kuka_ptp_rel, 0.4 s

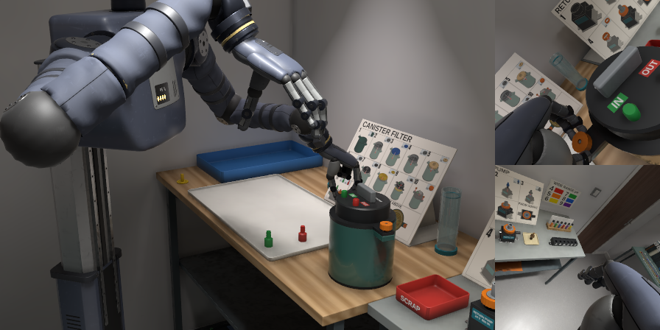R joints 75 68 -43 129 -105 99 -128, 447 -278 1362, 0 0 -100, 100 0 0, 96, tips 15 -12 123, 21 106 124, 4 106 125, -13 107 122, -28 104 102. L joints 2 51 -20 120 16 -77 60, 457 336 1034, 0 1 -100, -92 -39 0, 20, tips 15 -29 124, 24 -65 125, 6 -63 125, -9 -41 58, -21 -40 53. Torso joints 922. Base. Camera 667 -1116 1578, -29 91 -31, 95 31 -1

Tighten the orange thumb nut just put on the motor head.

R: PTP_REL {A1 0.00, A2 0.17, A3 0.09, A4 0.15, A5 0.13, A6 -0.03, A7 0.04}
L: PTP_REL {A1 -1.02, A2 11.98, A3 -1.58, A4 -3.63, A5 20.28, A6 22.92, A7 -24.76}
L: GRIP(5.3)
L: SET_index({index_x -0.7, index_y 1.5, index_z -0.7})
L: SET_ring({ring_x -1.0, ring_y -0.3, ring_z -0.7})
L: SET_little({little_x -0.3, little_y -0.9, little_z -1.0})
